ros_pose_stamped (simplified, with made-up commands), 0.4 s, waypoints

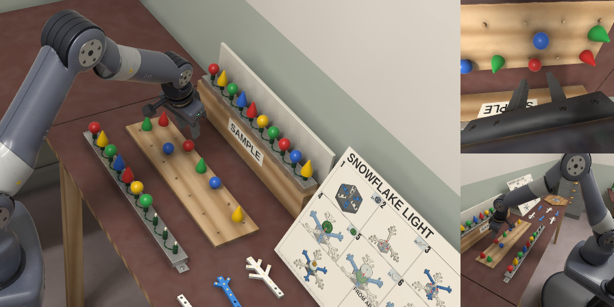R 582 284 884, 29 15 -95, -47 88 0, 36. Camera 72 -1093 2113, 31 68 -66, 94 -32 11
pose: {position: {x: 0.5820, y: 0.2844, z: 0.8838}, orientation: {x: -0.239, y: 0.957, z: 0.040, w: 0.159}}
gripper: {position: 0.0361}

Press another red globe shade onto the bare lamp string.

pose: {position: {x: 0.5819, y: 0.2834, z: 0.8699}, orientation: {x: -0.240, y: 0.957, z: 0.040, w: 0.160}}
